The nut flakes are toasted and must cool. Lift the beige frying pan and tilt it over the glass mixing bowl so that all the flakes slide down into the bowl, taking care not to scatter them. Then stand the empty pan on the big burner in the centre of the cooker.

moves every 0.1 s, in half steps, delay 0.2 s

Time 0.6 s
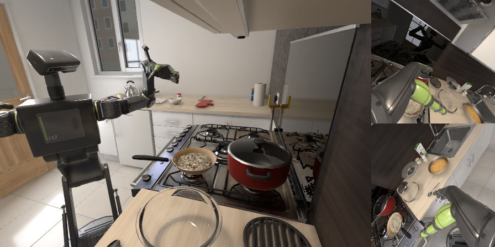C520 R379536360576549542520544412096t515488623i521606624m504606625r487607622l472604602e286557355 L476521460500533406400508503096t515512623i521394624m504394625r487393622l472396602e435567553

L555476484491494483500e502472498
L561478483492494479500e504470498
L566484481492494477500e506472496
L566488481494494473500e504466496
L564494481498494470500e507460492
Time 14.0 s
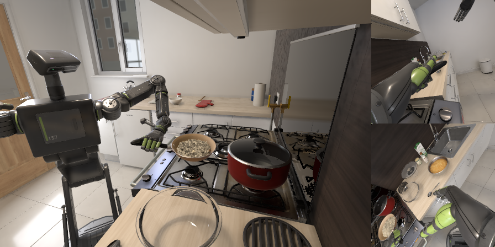C520 R379536360576549542520544412096t515488623i521606624m504606625r487607622l472604602e286557355 L451602427467575443495559581000t564402578i522453573m505456568r488458564l471454572e457539533

L489488483501502492500r500498496l500500499
L482484469499504492500i500500497
L477482458497504492500r500498497l500500499
L472476444497506492500m500499496
L465472431495508492500i500500497l500500499
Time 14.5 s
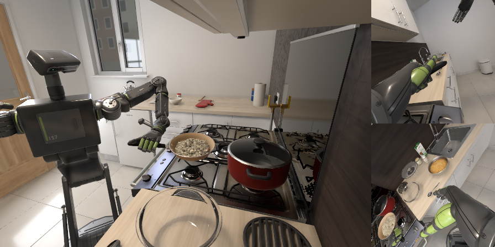C520 R379536360576549542520544412096t515488623i521606624m504606625r487607622l472604602e286557355 L449600422467575442497560580000t564402578i522453572m505456567r488458563l471454571e459541532

L460470423492508493500l500500499
L458466419492508493500r499498497
L463470429494506494500l500500499
L472476448494504496500
L475482460496502496500i500500497l500500499
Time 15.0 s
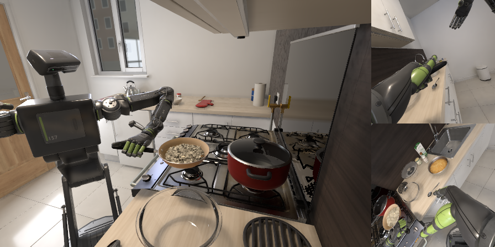C520 R379536360576549542520544412096t515488623i521606624m504606625r487607622l472604602e286557355 L439593401462571440502565576000t564403578i522453572m505457567r488459563l471454569e470554520

L477484464496502494500
L475482464498504496500r500498497l500500499
L473482458498504496500
Re510510501 L467486455500504496500l500500499
L465482453498504498500m500499496r500498496e517518437
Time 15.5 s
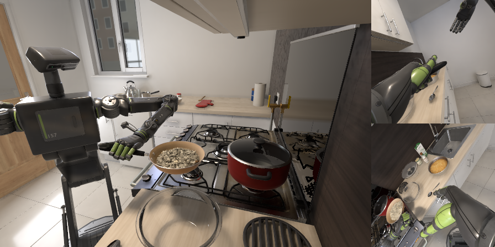C520 R379536360576549542520544412096t515488623i521606624m504606625r487607622l472604602e285556355 L433588388458567438502569573000t564403578i522453572m505457567r488459562l471454568e476563508

Re502502500 L458478441498504500500l500500499e516524421
L451472426498504504500i500500497e513520401
L446464418498504506500l500500499e508512392
L448468418499502508500l500500499e500510394
L452466418499502510500i500500497m500498496r500498496e494506399
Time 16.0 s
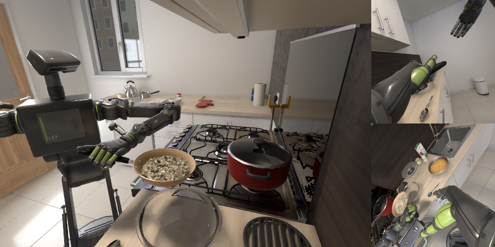C520 R379536360576549542520544412096t515488623i521606624m504606625r487607622l472604602e286557355 L423583371451562439500570571000t564402578i522454572m505458566r488460561l471454566e480570487

L458460421497502512500l500500499e487504405
L467450427499502516500e482502414
L481442436498500520500i500500497l500500499e481500428
L505436458498498524500l500500499e487498457
L526436480498496528500m500499496e497498488
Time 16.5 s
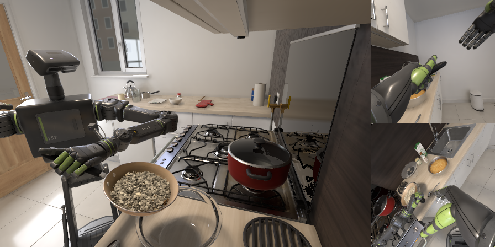C520 R379536360576549542520544412096t515488623i521606624m504606625r487607622l472604602e286557355 L411572348438551440488569571000t564403578i522454571m505458565r488460560l471454565e477574460

L539438493498494526500l500500499e502492500
L538442497500494522500i500500497e504486502
L534450497501496518500l500500499e502488500
L528460496499496514500e502488500
L518472495499498508500r499498497l500500499e502486498
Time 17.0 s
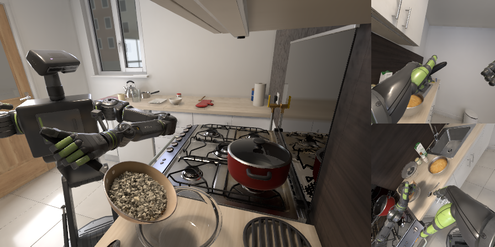C520 R379536360576549542520544412096t515488623i521606624m504606625r487607622l472604602e286557355 L419555342428531438466563570000t564403578i522454571m505458565r488460560l471454564e475576455

L512480499500498504500e502486498
Ll500500499e504484502
L498494504i500500497r500498497e504484502
L496496504l500500499e502484498
Le502488500
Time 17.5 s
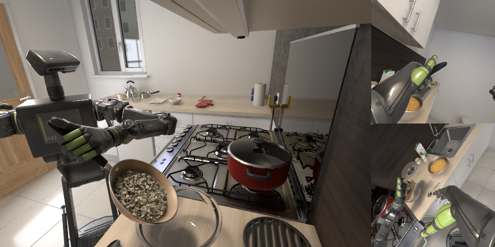C520 R379536359576549542520544412096t515488623i521606624m504606625r487607622l472604602e286557355 L424550341427523436459560569000t564403578i522454571m505458565r488460560l471454563e475576456

L496498502500500496500r500498497e502484498
Ll500500499e504484502
Le504484502
Le504484502
Le504486502
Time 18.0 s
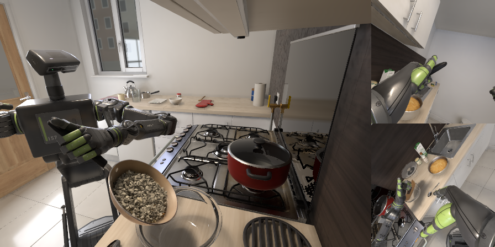C520 R379536360576549542520544412096t515488623i521606624m504606625r487607622l472604602e286557355 L424550341427522436458559569000t564403578i522455571m505458565r488461559l471455563e475576455

Lm500498496l500500499e502484498
L496496504
hold
hold
hold
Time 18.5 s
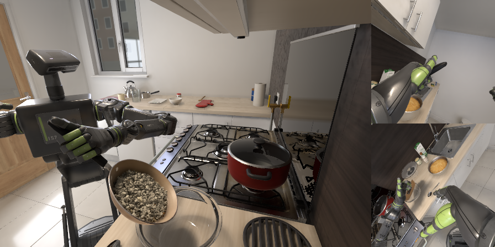C520 R379536360576549542520544412096t515488623i521606624m504606625r487607622l472604602e286557355 L424550341427522436458559569000t564403578i522455571m505458564r488461559l471455562e475576455

hold
hold
L506490502502500500500
L518482499502498506500
L532476498499496512500
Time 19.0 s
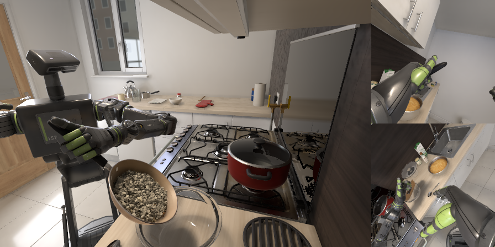C520 R379536360576549542520544412096t515488623i521606624m504606625r487607622l472604602e286557355 L424550341426522436458559569000t564403578i522455571m505458564r488461559l471455562e475576455

L538472499499496516500
L542472497501496518500
L540472499501498516500
L536474501499498514500r500498497l500500499
L532476500499496514500
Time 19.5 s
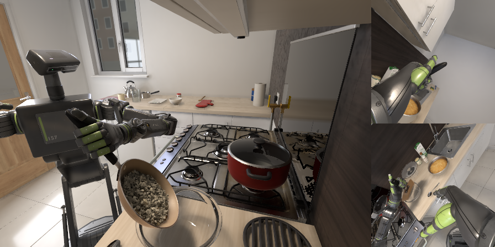C520 R379536360576549542520544412096t515488623i521606624m504606625r487607622l472604602e286557355 L434543339426508434445550567000t564403578i522455571m505458564r488461559l471455562e475577456

L530480500499496514500
L530478502499498514500
L532478502499498514500
L534478503499498514500i500500497
L538478503501496514500l500500499
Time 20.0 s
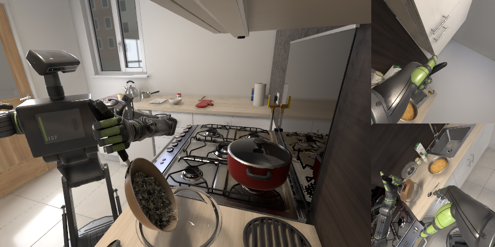C520 R379536360576549542520544412096t515488623i521606624m504606625r487607622l472604602e286557355 L445537339427494432436540565000t564403578i522455571m505458564r488461559l471455562e475578456

L540476503501496516500
L540478503499498516500
L540478505499498514500
L542480505499496514500
L542482505499496516500
